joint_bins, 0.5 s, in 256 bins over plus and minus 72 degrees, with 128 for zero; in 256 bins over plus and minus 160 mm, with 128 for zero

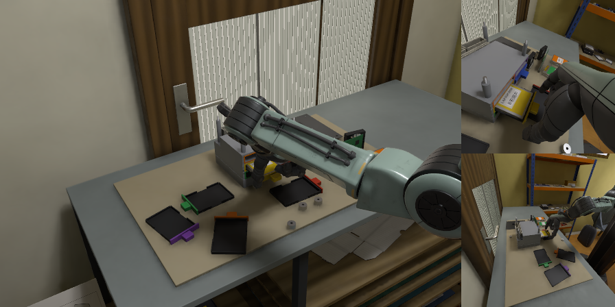R joints -32 23 73 -40 -92 111, 651 182 78, 30 7 -95, 23 -97 0, 54, tips 18 5 149, 19 110 150, 7 47 105, -14 48 76. Torso joints 828. Base. Camera -113 491 654, 82 -22 -53, -29 -95 -6

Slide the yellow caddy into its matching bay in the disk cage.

127 125 132 127 129 129 122 128 131 128 128 123 128 128 130 125 128 128 129 128 128 128 128
